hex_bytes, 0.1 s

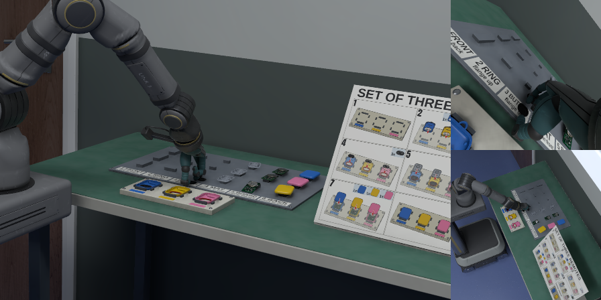R -46 503 1624, -1 100 0, 44 0 90, 16, tips 14 19 90, 14 59 91, 6 37 63. Base. Camera 503, 1 25 97, 100 -6 0

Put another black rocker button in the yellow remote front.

800800800800800800D4180082A7FF8067EE800800800800800800800
